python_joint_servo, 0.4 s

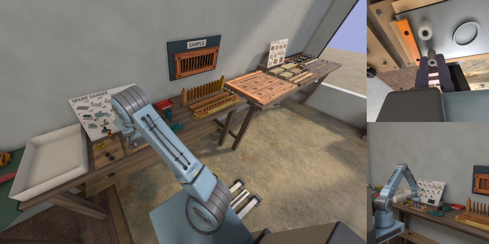R joints -21 47 -5 95 -5 44 -1, 585 162 32, 0 0 -100, 1 -100 0, 14. Torso joints 528. Base. Camera 8 141 688, 61 -38 -70, -53 -85 0
arm.servo_j([-0.360, 0.822, -0.094, 1.665, -0.081, 0.769, -0.010])
arm.gripper.move(0.014)
torso.move(0.528)
base.move(0.000, 0.000, 0.000)

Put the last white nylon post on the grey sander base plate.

arm.servo_j([-0.355, 0.822, -0.088, 1.664, -0.080, 0.777, -0.016])
arm.gripper.move(0.025)
